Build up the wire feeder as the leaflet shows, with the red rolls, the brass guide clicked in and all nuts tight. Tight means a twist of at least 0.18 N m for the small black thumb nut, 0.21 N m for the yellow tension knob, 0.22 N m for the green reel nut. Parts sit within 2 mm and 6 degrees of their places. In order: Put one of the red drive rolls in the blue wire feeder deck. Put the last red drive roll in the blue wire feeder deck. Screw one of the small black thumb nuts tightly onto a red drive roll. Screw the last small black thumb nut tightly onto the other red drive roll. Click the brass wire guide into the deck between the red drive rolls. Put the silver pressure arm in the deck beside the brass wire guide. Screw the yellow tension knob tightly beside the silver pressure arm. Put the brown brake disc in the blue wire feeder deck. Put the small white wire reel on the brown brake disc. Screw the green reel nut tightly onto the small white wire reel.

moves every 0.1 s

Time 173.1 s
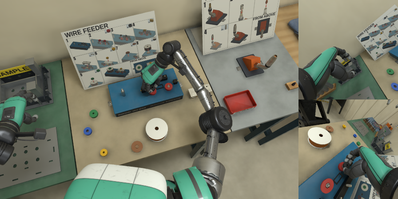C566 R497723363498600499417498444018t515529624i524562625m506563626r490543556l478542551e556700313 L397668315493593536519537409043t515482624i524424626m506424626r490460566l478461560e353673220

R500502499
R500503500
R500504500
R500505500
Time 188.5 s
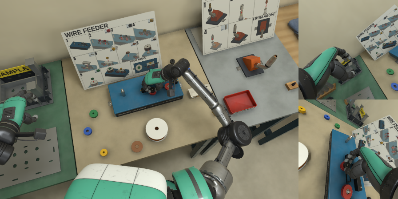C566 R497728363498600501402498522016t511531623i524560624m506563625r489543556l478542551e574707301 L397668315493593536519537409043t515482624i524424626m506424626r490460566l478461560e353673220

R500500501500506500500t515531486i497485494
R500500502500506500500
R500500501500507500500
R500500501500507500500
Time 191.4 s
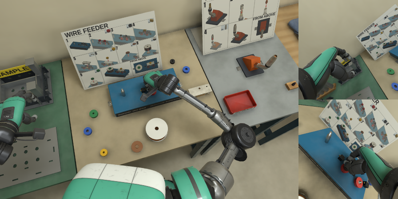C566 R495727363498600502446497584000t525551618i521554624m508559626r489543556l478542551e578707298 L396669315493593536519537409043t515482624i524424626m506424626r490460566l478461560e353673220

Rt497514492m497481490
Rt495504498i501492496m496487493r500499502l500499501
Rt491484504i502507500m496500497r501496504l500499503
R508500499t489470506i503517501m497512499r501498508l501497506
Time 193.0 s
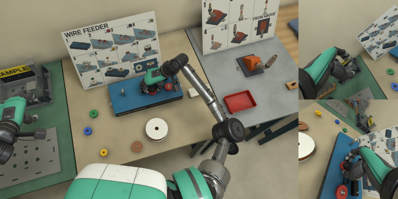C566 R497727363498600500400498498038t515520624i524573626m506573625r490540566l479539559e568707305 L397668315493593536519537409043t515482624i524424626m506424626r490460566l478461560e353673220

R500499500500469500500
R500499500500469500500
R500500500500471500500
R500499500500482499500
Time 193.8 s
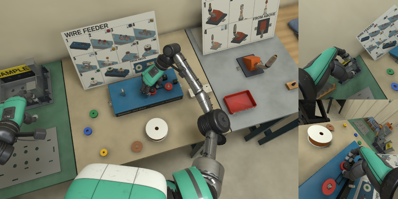C566 R497727363498600499417498445038t515520624i524573626m506573625r490540566l479539559e555704312 L397668315493593536519537409043t515482624i524424626m506424626r490460566l478461560e353673220

Rt500504500i500495500m500495500
hold
Rt500504500
Ri500497499m500498499
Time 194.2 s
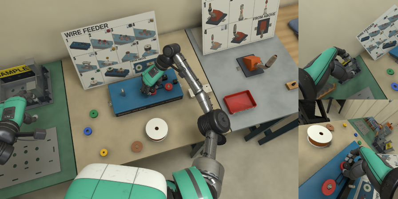C566 R497727363498600499417498445029t515524624i524568626m506568625r490540566l479539559e555704312 L397668315493593536519537409043t515482624i524424626m506424626r490460566l478461560e353673220

Rt501508499i499495499m500496499r500500498l500501498
R502500500t500501500i500499500m500499500r500500501l500500501e503497500
R511500498i500502500m500501500r500500501l500500501
R519500499r500500501
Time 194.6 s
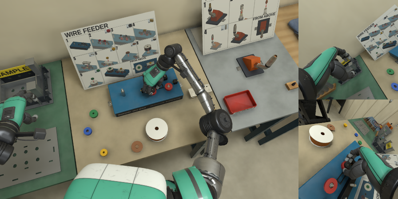C566 R500727362498600499417498445028t515526624i524567625m506571626r490540566l478539560e557704312 L397668315493593536519537409043t515482624i524424626m506424626r490460566l478461560e353673220

R509500515
R494500531
R480500524m500488498
R475501506i496487499m500490498
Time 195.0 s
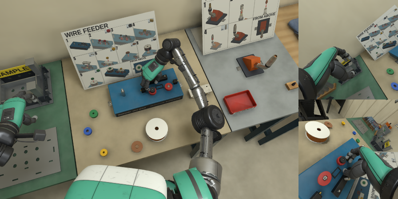C566 R496727369498600498417497445030t515525624i524572626m506568625r490540566l478539560e549700315 L397668315493593537519537409043t515482624i524424626m506424626r490460566l478461560e353673220

R483502478i497488499m500498500
R496499458i499498500m500501500
R512499458i500502500e539514482
R523500471t509506500
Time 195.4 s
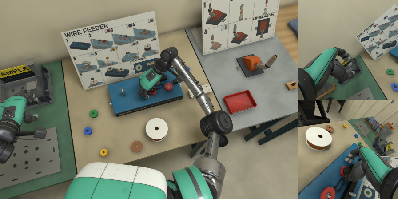C566 R496728357499600500417499445039t505514624i523567625m506568625r490540566l478539560e558706311 L397668316493593536519537409043t515482624i524424626m506424626r490460566l478461560e353673220

R525499496t517516501i501501500
R519498524t507508499
R503500541t501502500
R488501542t499499500
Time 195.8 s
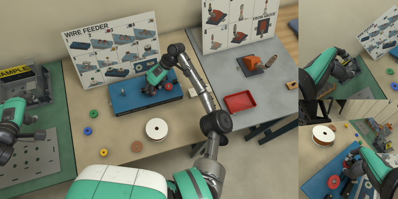C566 R501727365498600497417497444034t516527624i526571626m508580627r490540566l478539560e557703312 L397668314493593537519537409043t515482624i524424626m506424626r490460566l478461560e353673220

R478500527m498489498
R474500508t499499500i495490499m499487497
R483502479i496489498m500497499
R496500458i499498499m499500500
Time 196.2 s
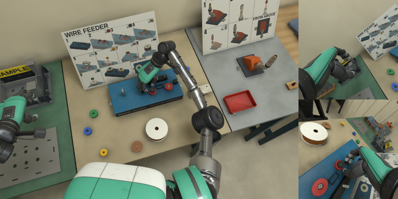C566 R493728366498600498417498445025t515526624i524566625m506566624r490540566l478539560e550703315 L397669316493593536519537409043t515482624i524424626m506424626r490460566l478461560e353673220

R513499458i500502501m500502501e540515481
R523499471t509506500i501502501
R523499496t517515501
R516499522t506508500
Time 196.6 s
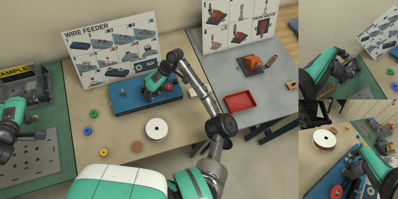C566 R501727357498600500417498445028t515526624i524568626m506568625r490540566l478539560e562706309 L397668314493593537519537409043t515482624i524424626m506424626r490460566l478461560e353673220

R499500526t501502500
R486501516t499499500
R487500506m499496499
R496500499
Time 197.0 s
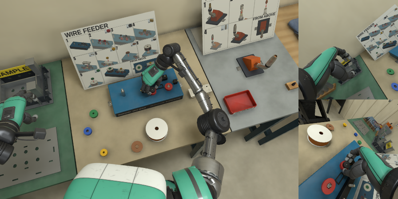C566 R497728363498600498417498445028t515526624i524568626m506569625r490540566l478539560e555704313 L397668315493593536519537409043t515482624i524424626m506424626r490460566l478461560e353673220

R500499497
hold
hold
hold
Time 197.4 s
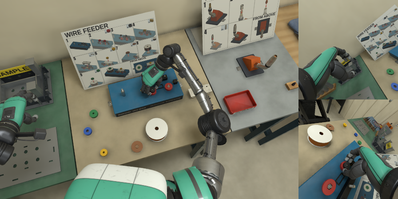C566 R497727363498600499416498445028t515526624i524568626m506568625r490540566l478539560e555704312 L397668315493593536519537409043t515482624i524424626m506424626r490460566l478461560e353673220

R500501500t500505500i500494500m500495500
hold
Rt500505500i500494500m500495500
R500500499t500499500i500494500m500499500
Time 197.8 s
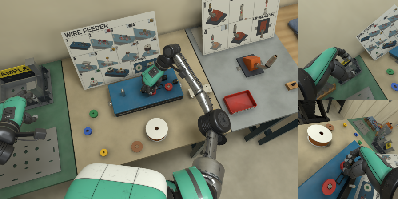C566 R497728363498600499416498445021t515528625i524563626m506564626r490540566l478539560e555704312 L397668315493593536519537409043t515482624i524424626m506424626r490460566l478461560e353673220

Rt501513497i499493498m500494498r500500499l501500499
R500500500500501500500t503526490i498488495m499488494r500500497l501500497
R500500500500507500500t504537484i497484493m499484492
R500500500500513500500t503532486i497487494m499486493r500500497l501500497
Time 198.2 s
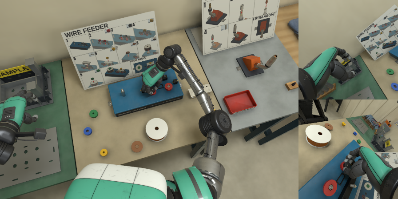C566 R497728363498600499413498451016t515530624i525560625m506563625r490540563l479539557e557705312 L397668315493593536519537409043t515482624i524424626m506424626r490460566l478461560e353673220

R500500500500516500500t504533486i497486494m500484493r500500497l501500497
R499500500500517500500t505533485i496485494m500482492
R499500500500517500500r500500497l500500498
R499500500500517501500t508534485r500500497l500500498
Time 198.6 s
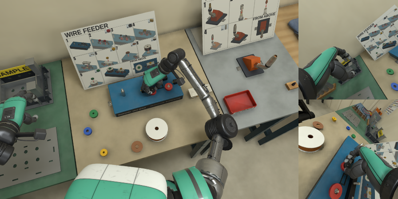C566 R497728362498600499404498472016t510530624i524559625m507564625r490540560l479539554e562707309 L397668315493593536519537409043t515482624i524424626m506424626r490460566l478461560e353673220

R499500501500517501500
R499500501500517500500t511534485r500501497l500501498e515499492
R499500501500513500500
R500500502501509500500t514534485i498486495
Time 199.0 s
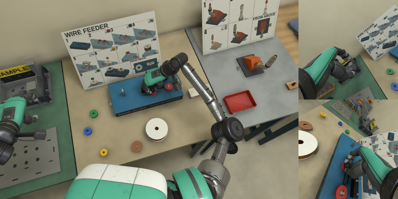C566 R497728362498600499400497491016t508530624i523559624m508564625r490541557l479540552e568707305 L397668315493593536519537409043t515482624i524424626m506424626r490460566l478461560e353673220

R500500502501506500500
R500500502500506500500t516534485m497481491r499501499l500501499
R500500501500506500500
R500500501500506500500t517534484r500502499
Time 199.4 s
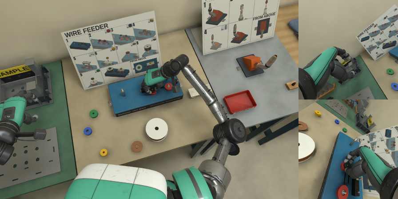C566 R497728362497600500400497500015t508531623i525558625m505564625r490542556l478541551e570708304 L397668315493593536519537409043t515482624i524424626m506424626r490460566l478461560e353673220

R499500501500507500500
R500500500500500500500
Rt518534484i496486494l500501500
hold
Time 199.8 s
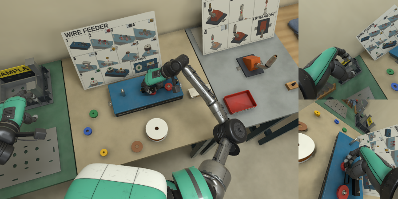C566 R497728362497600500400497500015t509531623i525558625m505564625r490543556l478541551e570708304 L397668315493593536519537409043t515482624i524424626m506424626r490460566l478461560e353673220

Rt519534484
hold
Rt518534485m501482492
Rt509517495i498493497m501491496
R499499500t499500500i499500500m499500500
Rt499499500i500501500m499501500
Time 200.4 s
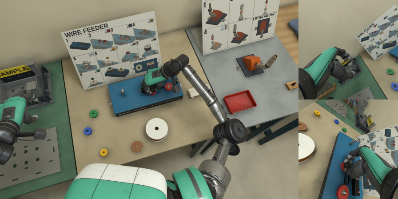C566 R497728362497600500400497500017t509530624i525559625m506565625r490543556l478542551e570708304 L397668315493593536519537409043t515482624i524424626m506424626r490460566l478461560e353673220

R500499500t500499500i500502500m499501500
R501493501t501499500i500502500m500502500
R501483502t501498500i500503500m499503500
R505471510500505500500t504492500i500511500m500509500r500498503l500500502
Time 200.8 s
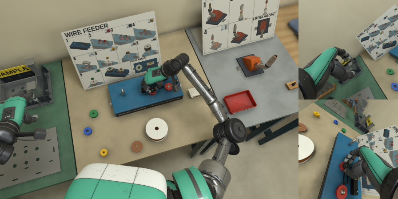C566 R497726363497600500400497501021t508528624i525562625m505566626r490543556l478542551e570707305 L397668315493593536519537409043t515482624i524424626m506424626r490460566l478461560e353673220

R512463522500513500500t505488500i499516500m501513500r500498506l501498505
R519466535500521499500t505488500i499515500m502513500r500499504l500498503
R524477545500526499500m501506499r500499503l501498505
R526489549500529499500r500500502l500500503
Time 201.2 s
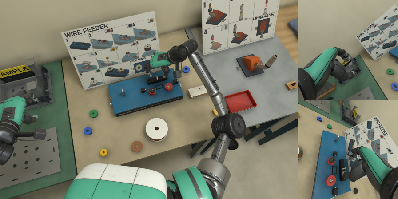C566 R505711376498600500404498527050t514515624i524579625m506581625r490541561l478540555e567700308 L397668315493593536519537409043t515482624i524424626m506424626r490460566l478461560e353673220

R526496548501531499500m500499500
R526500547501531499500r500500502l500500502
R525503547501530499500r500500502l501499502
R524513546501530499500l500500501
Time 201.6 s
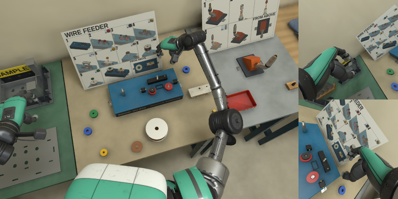C566 R516711396498600500425499566051t514514624i524579625m506580625r490541564l478539559e563696311 L397668315493593536519537409043t515482624i524424626m506424626r490460566l478461560e353673220

R524524545501530499500t501500500r500500502l500500501
R520538537501527499500
R514548527502522499500e496511500
R509550516502514499500
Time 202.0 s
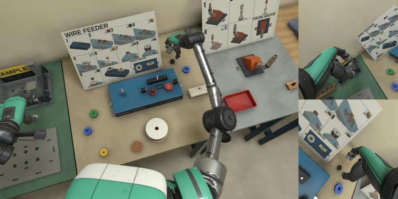C566 R524725412499600500455499589051t515514624i524579625m506580625r490541565l478539560e559697313 L397668315493593536519537409043t515482624i524424626m506424626r490460566l478461560e353673220

R504543507501506499500
R500530501
R500516500
R501506500
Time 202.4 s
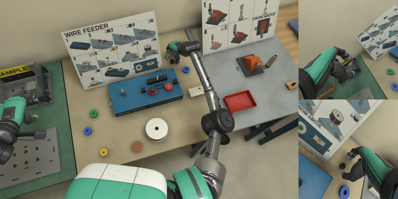C566 R525738414499600501460499592051t515514624i524579625m506580625r490541565l478539560e558702312 L397668315493593536519537409043t515482624i524424626m506424626r490460566l478461560e353673220

R500502499
R500501499
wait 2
Rm500499500
R499500500t500505500i500495500m500495500
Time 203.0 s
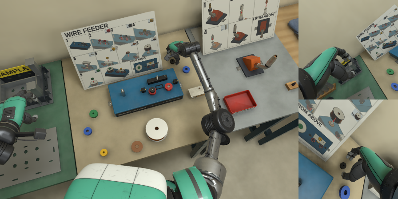C566 R525739414500600501460499592051t515514624i524579625m506580625r490541565l478539560e558702312 L397668315493593536519537409043t515482624i524424626m506424626r490460566l478461560e353673220

R498502500501500500500
R498504500i500495500m500495500
R500505500t500504500i500495500m500495500
R500505500
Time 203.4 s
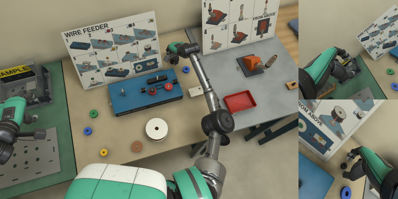C566 R525740414500600502460498592040t515519624i524574625m506573625r490541565l478539560e558703312 L397668315493593536519537409043t515482624i524424626m506424626r490460566l478461560e353673220

R500505500t500503500
R500505500t500504500m500498499
R500505500t501512498i499495499m500494498r500500498l501500498
R500505500t500501500i500499500m500499500r500500501l501500500
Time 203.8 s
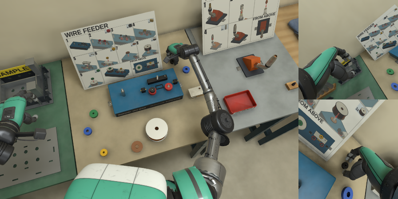C566 R524743414500600502460498592033t515523624i524571625m506570625r490541565l478539560e558704312 L397668315493593536519537409043t515482624i524424626m506424626r490460566l478461560e353673220

R500505500i500501501m500502501
R500505499
R500506499i500502500
R500506500
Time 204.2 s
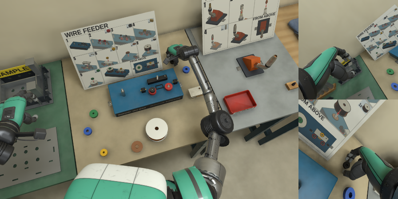C566 R524745414500600502460498592033t515523624i524571626m506571625r490541566l479539560e558705311 L397668315493593536519537409043t515482624i524424626m506424626r490460566l478461560e353673220

R500500500
Rt500499501
hold
hold
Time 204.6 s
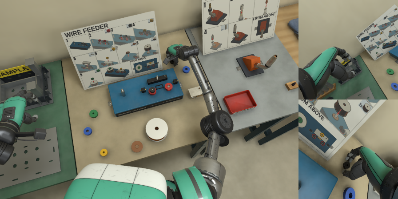C566 R524745414500600502460498592034t515523625i524572625m506571625r490541566l479539560e558705311 L397668315493593536519537409043t515482624i524424626m506424626r490460566l478461560e353673220

hold
hold
R501500500500499501500t500501500m500499500
R501499499t500506500i500496500m500495500
hold
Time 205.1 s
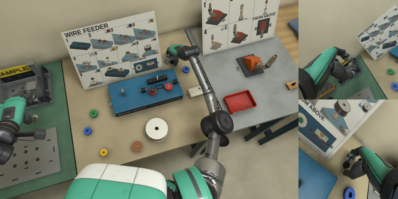C566 R524745414499600502459498591029t515525625i524570625m506568625r490541566l479539560e558705311 L397668315493593536519537409043t515482624i524424626m506424626r490460566l478461560e353673220

R500499500t499506500i500496500m500495500
Rt500505500i500496500m500495500
Rt500505500i500496500m500495500
Rt500500499i500496500m501500500
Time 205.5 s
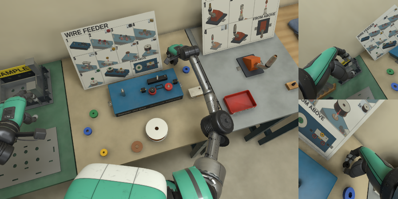C566 R524745414499600502459498591021t515529625i524566625m506564626r490541566l479539560e558705311 L397668315493593536519537409043t515482624i524424626m506424626r490460566l478461560e353673220

Rt500500499i500495500
Rt500507498i500499499m500496498r500500499
R500498500t501514497i499497499m500493498r500500497l500500498
R500489499
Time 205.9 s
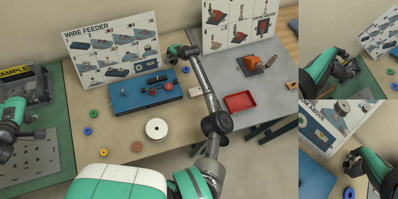C566 R524744414499600502459498591019t515531624i524565625m507564626r490541565l479539559e558705311 L397668315493593536519537409043t515482624i524424626m506424626r490460566l478461560e353673220

R500478496500498500500t501513497i499495499r500500497l500500497
R498465487500492500500i499494498m499492497r500500497
R496457477499485500500i499493498l501500498
R494461465499478500500t501513496m499491497r499500497l501501498
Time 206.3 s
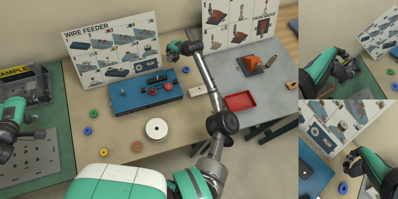C566 R523729407499600502446498584018t515531625i523564625m506564626r491540561l479540556e562702310 L397668315493593536519537409043t515482624i524424626m506424626r490460566l478461560e353673220

R492471456499472500500t501516495i499493498l500501498
R491482451499470501500t501517495i499492498m500491497r500500497l500500498
R491489450499470501500t501518494m500491496r500501497l500500498
R491494448499470500500m500490496l500500498e521501485
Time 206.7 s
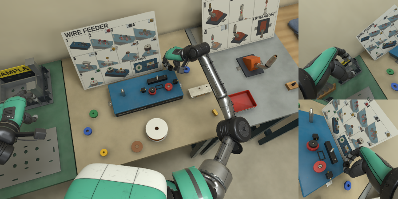C566 R519722387499600502416498555018t515531624i524564625m506564626r490541558l479540553e572702304 L397668315493593536519537409043t515482624i524424626m506424626r490460566l478461560e353673220

R491496448499471500500r500501498l500501498
R492499454498477501500
R493502464498484501500
R496503478r499501499l500501499
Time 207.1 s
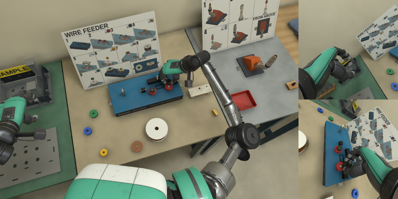C566 R516722371498600501404498529018t515531624i524564625m506564626r490541557l478541552e579703299 L397668315493593536519537409043t515482624i524424626m506424626r490460566l478461560e353673220

R498503490499497500500
R499503497
hold
R500500500499500501500
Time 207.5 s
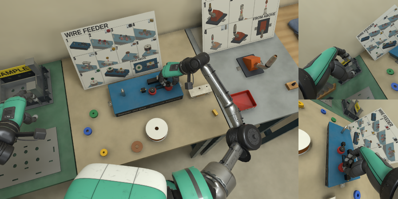C566 R516723368498600500404498527018t515531624i524564625m506564626r490542556l478542551e580703298 L397668315493593536519537409043t515482624i524424626m506424626r490460566l478461560e353673220

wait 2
R500500500
hold
R501500500
R502501500
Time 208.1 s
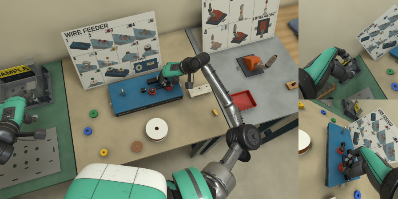C566 R516723368498600500404498527018t515531624i524564625m506564626r490542556l478542551e580703298 L397668315493593536519537409043t515482624i524424626m506424626r490460566l478461560e353673220

R503501500
R503501501
R502502501
R500504500t500517495r500501500
